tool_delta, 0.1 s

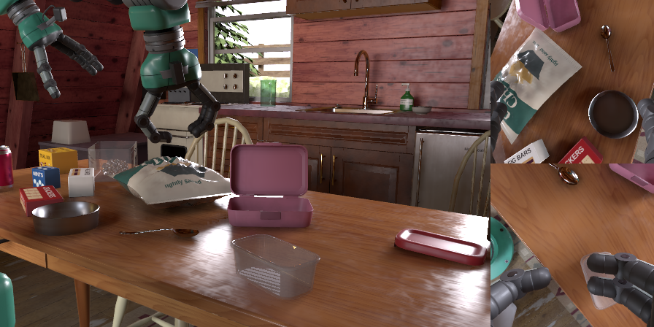R -101 91 767, 13 96 26, 90 -23 38, 31, tips 0 -27 129, 12 21 131, -12 21 131. L -368 -6 1024, 55 82 15, -29 35 -89, 126, tips 0 75 145, 12 -74 147, -12 -74 147. Camera 321, 0 17 99, 100 -1 0

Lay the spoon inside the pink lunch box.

R529487530501500480496t500503500i500500500m500500500 L500500500500500500500
